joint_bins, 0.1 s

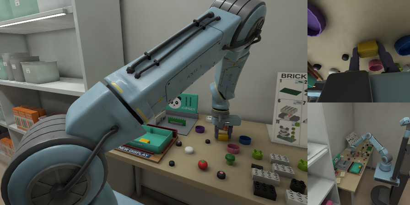R joints 35 55 32 90 -52 53 -23, 614 -156 22, 1 0 -100, 37 -93 0, 39. Torso joints 523. Base. Camera -58 -221 367, 84 46 -30, 47 -88 -3

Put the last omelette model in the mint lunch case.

128 128 128 128 128 128 128 117 128 128 128 128
